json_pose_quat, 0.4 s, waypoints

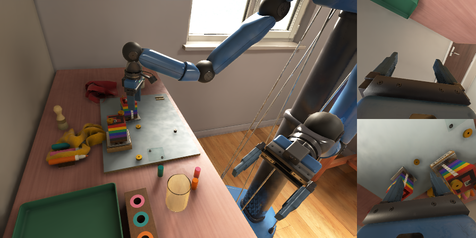R 634 -264 153, 0 0 -100, 47 88 0, 70. L 489 343 307, 91 28 -31, -34 93 -13, 94. Base. Camera 741 495 626, -32 -74 -59, -94 33 9
{"right": {"position": [0.634, -0.264, 0.153], "rotation": [0.001, -0.242, -0.970, -0.002], "gripper": 0.070}, "left": {"position": [0.489, 0.343, 0.307], "rotation": [0.587, -0.177, 0.789, 0.048], "gripper": 0.094}, "base": [0.000, 0.000, 0.000]}

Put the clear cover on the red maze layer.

{"right": {"position": [0.596, -0.120, 0.086], "rotation": [-0.001, -0.098, -0.995, 0.002], "gripper": 0.083}}
